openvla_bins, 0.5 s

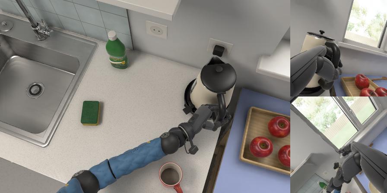R 208 375 444, -49 -71 50, 86 -48 17, 96, tips 17 -13 122, 29 106 124, 6 107 125, -18 107 121. L 278 78 1021, 92 13 38, -16 99 5, 0, tips 16 -42 119, 24 -57 122, 6 -54 121, -14 -58 121. Camera 1114, -5 -39 -92

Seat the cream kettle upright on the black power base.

128 128 128 128 128 128 255 128 128 128 128 128 128 128 128 128 128 128 128 128 128 126 131 125 138 0 128 128 128 128 128 128 128 128 128 128 128 128
